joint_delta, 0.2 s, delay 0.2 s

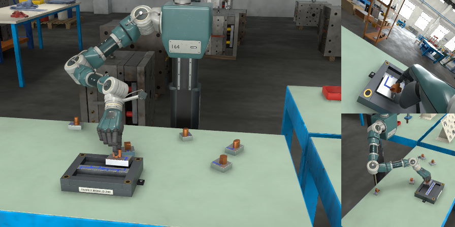R joints 37 47 -54 107 23 -58 58, 582 -143 89, 16 12 -98, 99 1 16, 11, tips 15 28 124, 15 64 126, 7 45 62, -10 43 56, -22 41 51. Torso joints 746. Base. Camera 1720 230 698, -92 -15 -37, -17 99 1

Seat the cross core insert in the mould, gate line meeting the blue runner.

R543479493449604458447489t506539481i508457476m500500500r500499501l500500500 B500500500
